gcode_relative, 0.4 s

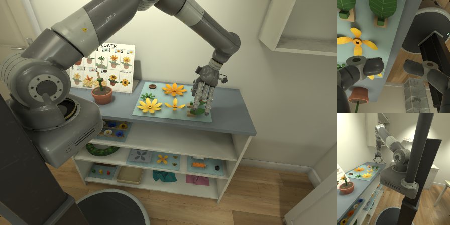R 569 -275 140, -21 31 -93, -86 -51 2, 27, tips 0 -27 158, 30 122 159, 0 24 160, -30 122 159. Base. Camera -149 -453 608, 72 31 -62, 44 -90 5

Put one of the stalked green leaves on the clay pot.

G91 G1 X13.7 Y16.3 Z-30.1 A0.2 B1.8 C-7.1 S27.5
